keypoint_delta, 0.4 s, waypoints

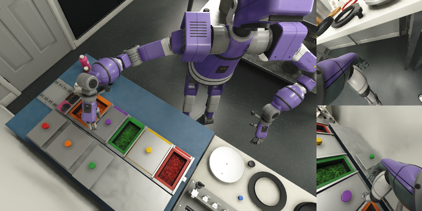R -274 878 345, 2 100 -1, -11 -1 -99, 41, tips 15 19 124, 23 75 125, 6 75 125, -10 40 66. L 643 1144 385, 0 97 25, -1 -25 97, 96, tips 15 12 123, 21 -106 124, 4 -106 125, -13 -107 122. Base. Camera 1894, 3 89 45, 100 -3 0

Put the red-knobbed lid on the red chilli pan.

R464471472501499506493499498t500500500i500499500m500500500r500500500 L500500500 B500500500
